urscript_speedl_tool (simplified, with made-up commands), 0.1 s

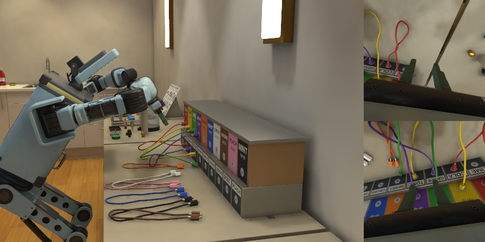R -87 351 1821, 48 87 10, -21 0 98, 38. L -251 329 2120, 26 96 5, -21 1 98, 38. Base. Camera 557, 0 19 98, 100 1 0

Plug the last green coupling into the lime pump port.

right: speedl(in_tool([0.000, 0.000, 0.000, 0.00, 0.00, 0.00]), a=5)
right: rq_move(166)
left: speedl(in_tool([0.000, 0.000, 0.000, 0.00, 0.00, 0.00]), a=5)
left: rq_move(166)
set_base([-0.004, -0.133, -0.01])
